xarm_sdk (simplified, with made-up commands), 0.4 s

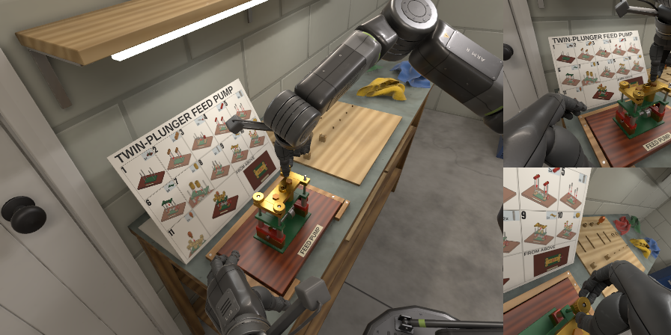R 526 -139 163, 0 0 -100, 13 -99 0, 17, tips 13 30 124, 23 63 125, 6 61 125, -10 42 56, -22 42 51. L 519 140 152, -13 -60 -79, -89 43 -18, 96, tips 15 12 123, 21 -106 124, 4 -106 125, -13 -107 122, -28 -104 102. Base. Camera 426 362 610, 26 -71 -65, -96 -28 -8
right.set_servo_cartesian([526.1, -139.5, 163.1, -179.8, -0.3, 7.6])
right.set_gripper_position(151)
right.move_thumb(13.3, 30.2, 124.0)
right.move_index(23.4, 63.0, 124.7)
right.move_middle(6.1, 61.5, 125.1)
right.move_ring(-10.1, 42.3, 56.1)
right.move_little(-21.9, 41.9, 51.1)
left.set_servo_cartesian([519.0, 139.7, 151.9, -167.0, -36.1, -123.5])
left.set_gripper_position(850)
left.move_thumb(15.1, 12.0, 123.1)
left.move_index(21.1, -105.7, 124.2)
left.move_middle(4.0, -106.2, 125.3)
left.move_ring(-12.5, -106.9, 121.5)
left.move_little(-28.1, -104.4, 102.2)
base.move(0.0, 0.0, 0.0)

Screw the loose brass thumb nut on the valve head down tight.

right.set_servo_cartesian([526.9, -140.0, 163.9, -180.1, -0.2, -10.8])
right.set_gripper_position(20)
right.move_thumb(17.2, 40.6, 121.5)
right.move_index(22.7, 60.0, 123.6)
right.move_middle(6.1, 57.8, 123.7)
right.move_ring(-10.2, 42.8, 55.6)
right.move_little(-21.3, 41.0, 51.7)
left.set_servo_cartesian([519.4, 139.0, 151.8, -167.1, -36.1, -123.5])
base.move(0.1, 0.1, 0.0)
